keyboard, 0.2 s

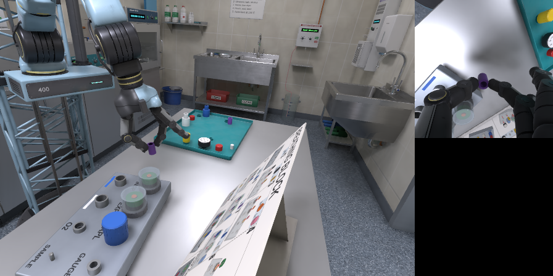R -147 319 608, 20 97 12, 83 -23 50, 16, tips 0 -22 175, 30 96 176, 0 18 177, -30 102 174. Base. Camera 439, 3 43 90, 100 -6 0

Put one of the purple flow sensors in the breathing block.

> a28 s44 q5 x15
